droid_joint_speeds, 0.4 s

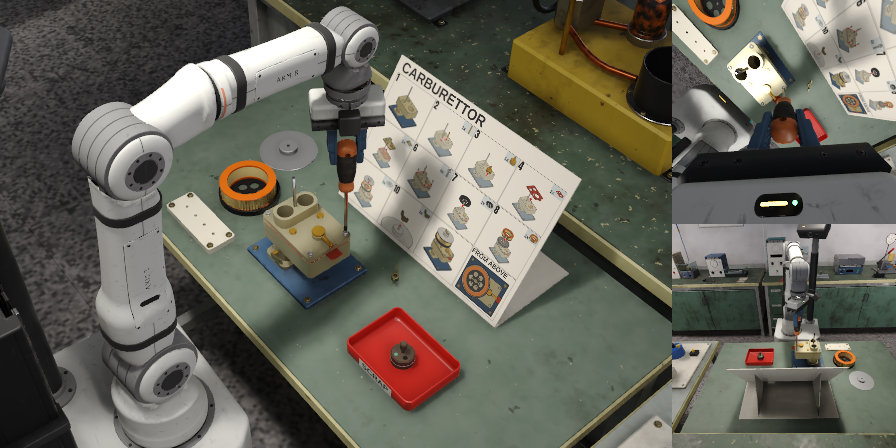R joints -6 -1 99 0 83 -54, 461 44 286, -1 0 -100, 87 -49 0, 31. Torso joints 352. Base. Camera -184 -829 1292, 40 55 -73, 81 -58 0

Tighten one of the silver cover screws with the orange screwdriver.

[0.00, -0.01, 0.02, 0.00, -0.02, -1.86, 1.00, 0.000, 0.000, 0.000, 0.000]
